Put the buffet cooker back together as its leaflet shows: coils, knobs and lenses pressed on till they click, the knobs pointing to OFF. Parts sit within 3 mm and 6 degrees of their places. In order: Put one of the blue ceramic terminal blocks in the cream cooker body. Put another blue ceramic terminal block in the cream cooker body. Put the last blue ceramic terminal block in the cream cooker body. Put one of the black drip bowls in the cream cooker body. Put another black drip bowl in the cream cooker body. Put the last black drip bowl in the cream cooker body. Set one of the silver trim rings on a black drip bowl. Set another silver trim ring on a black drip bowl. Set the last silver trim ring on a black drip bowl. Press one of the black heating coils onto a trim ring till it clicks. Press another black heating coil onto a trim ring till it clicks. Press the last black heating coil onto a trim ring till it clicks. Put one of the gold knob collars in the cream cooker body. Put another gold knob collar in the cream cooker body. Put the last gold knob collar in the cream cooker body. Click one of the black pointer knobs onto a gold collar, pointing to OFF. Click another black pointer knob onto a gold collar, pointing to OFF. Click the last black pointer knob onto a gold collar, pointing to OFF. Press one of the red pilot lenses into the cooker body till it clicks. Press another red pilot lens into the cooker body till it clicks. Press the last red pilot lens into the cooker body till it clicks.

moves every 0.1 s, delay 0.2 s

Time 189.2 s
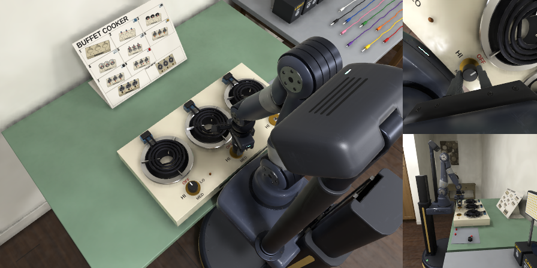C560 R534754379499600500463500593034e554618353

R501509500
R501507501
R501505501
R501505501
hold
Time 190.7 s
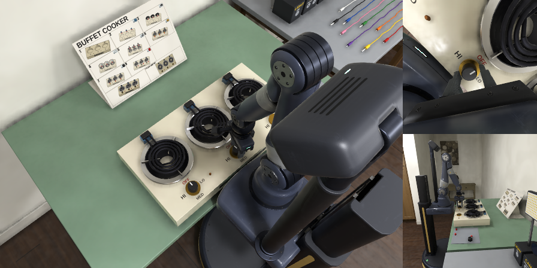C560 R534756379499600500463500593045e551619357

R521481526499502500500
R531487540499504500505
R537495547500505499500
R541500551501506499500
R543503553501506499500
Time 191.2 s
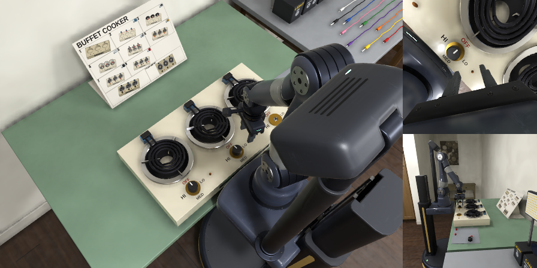C560 R544747393498600499467500594050e559617349

R543504552500505499500
R543505552500506499500
R542506553501506499500
R542506553501505499500
R542506552500505499500
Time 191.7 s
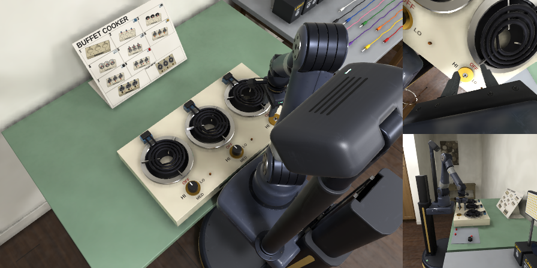C560 R567748421499600499477500597050e563621369

R543505553500506499500
R542505553501506499500
R542506553501506499500
R542506552501506499500
R542507552501506499500
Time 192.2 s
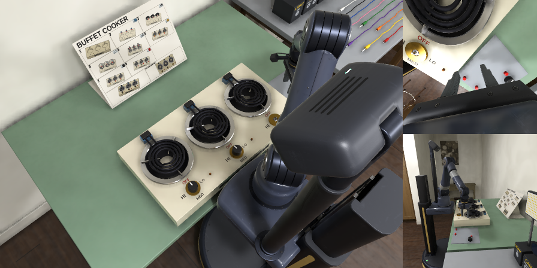C560 R590751449499600500487500599050e574631390

R541509551501506499500
R539515549501506499500
R536522544500505500500
R525528532500503500500
R515531519501502499500
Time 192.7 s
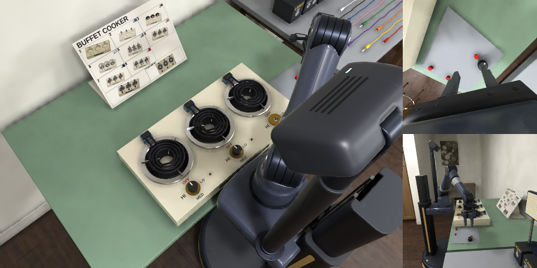C560 R612756477500600500498500600050e586650408

R506526509
R501517502
R499507500
hold
hold
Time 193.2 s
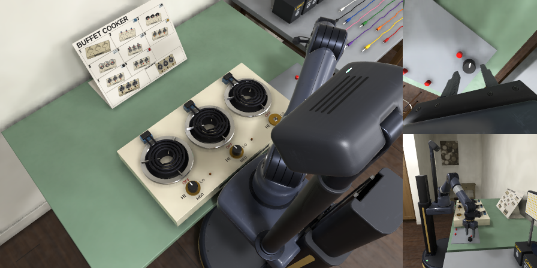C560 R619769484500600500501500600050e592666418

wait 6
R499499498
hold
hold
hold
R499503498500501500500
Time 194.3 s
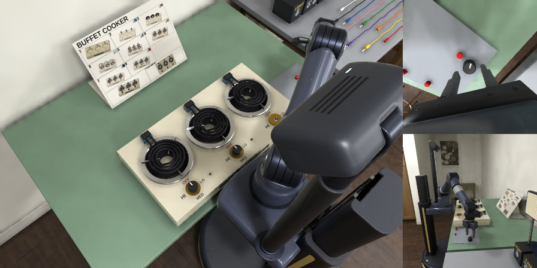C560 R618769484500600500501500600050e592666418

R499508498
R499513498500501501500
R499515499
R500513499500501500500
R500508499
R499504499
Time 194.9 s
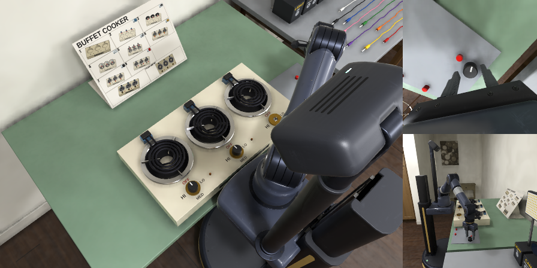C560 R618774484499600500502500600050e592669419

hold
hold
R500499499500500500475
hold
hold
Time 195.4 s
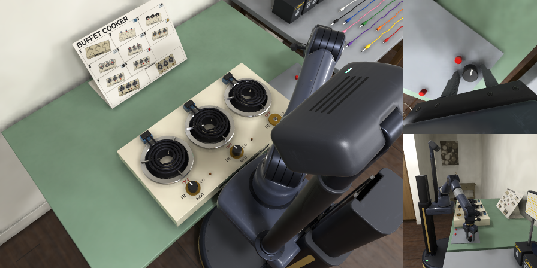C560 R618777484500600500503500600050e592670419

hold
hold
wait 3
R500492499
R498484497
R492475488500501500500
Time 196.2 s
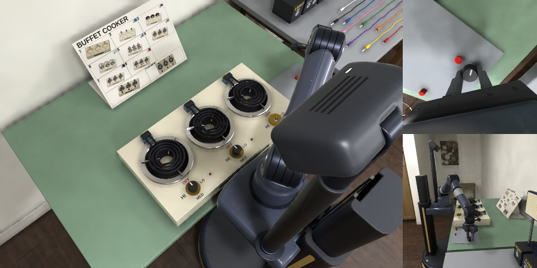C560 R618777484500600500503500600035e592670419

R484470476500503500500
R476470462500505500500
R469473451500506500500
R465478446500507500500
R464481444499507500500
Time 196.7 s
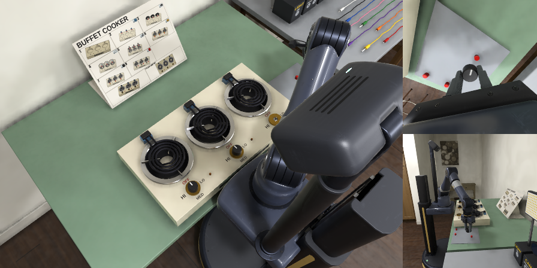C560 R610763471500600500508500600035e588654411

R465483444499507500500
R465484444499507500500
R464485445499507501500
R464485445499507501500
R466487447500507500500
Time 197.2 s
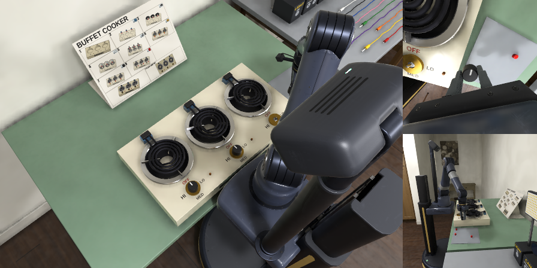C560 R589753439500600500523499597035e574629387

R469491451500506500500
R476497461499504500500
R482502471499503501500
R490507485
R496508495
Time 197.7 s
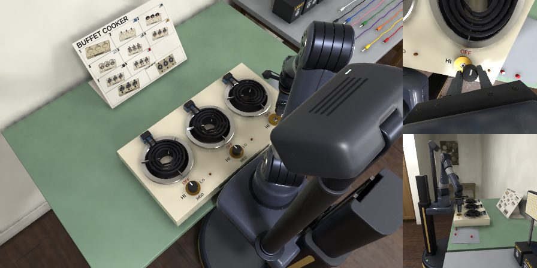C560 R575749416501600500532499595035e567621370

R499506500
R500503500
hold
hold
hold
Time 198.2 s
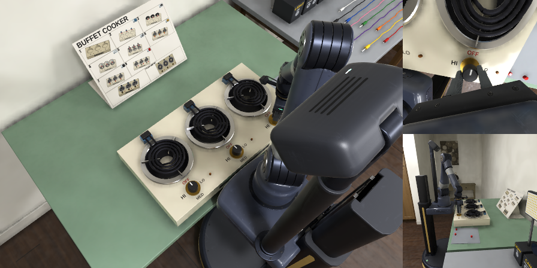C560 R573752414500600500532500595035e566622371

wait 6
R500500500
R500501500
hold
hold
hold
R500501500
R500503499
R499505499
R499505500
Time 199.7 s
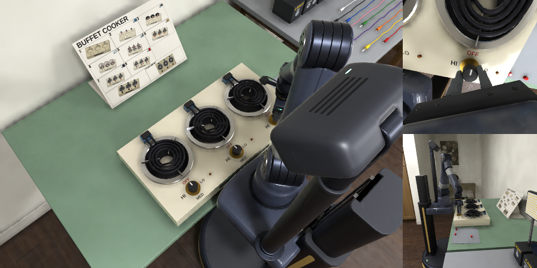C560 R573753414500600500532500595035e566622371

R500505500
R500505500
R500506500
R500506500
R500506500
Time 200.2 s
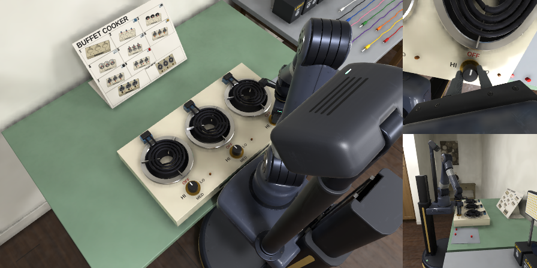C560 R573756414500600500532500595035e567623374

R500506500
R500505500
hold
hold
R500503500500500500514
R500501500500500500511
